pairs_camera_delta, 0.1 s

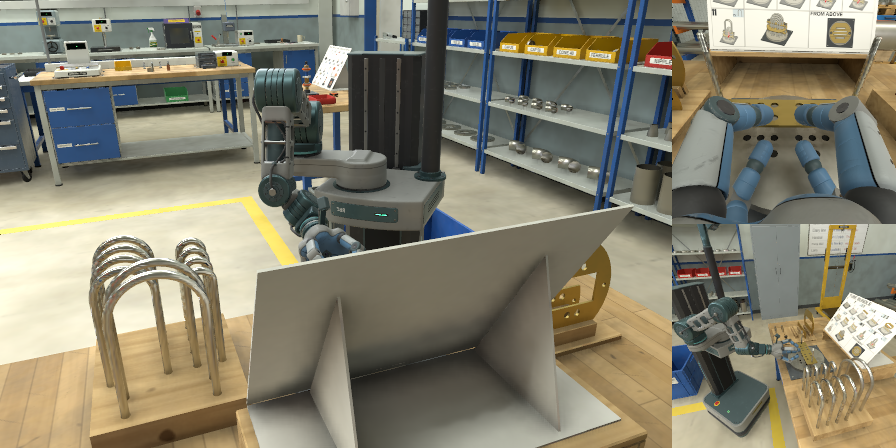R 12 113 1009, 32 55 -77, -72 67 17, 42, tips 0 -29 157, 29 0 157, 0 32 158, -32 0 158. Base. Camera 561, -2 -93 -37

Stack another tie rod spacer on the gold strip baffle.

position x=+15 y=-30 z=+29 rotation rx=+11.0 ry=-3.6 rz=+4.4 grip=-1 thumb thumb_x=+0 thumb_y=+0 thumb_z=+0 index index_x=+0 index_y=+0 index_z=+0 middle middle_x=+0 middle_y=-2 middle_z=+0 ring ring_x=+2 ring_y=+0 ring_z=+0 | base forward=+0 left=+0 turn_left=+0.0
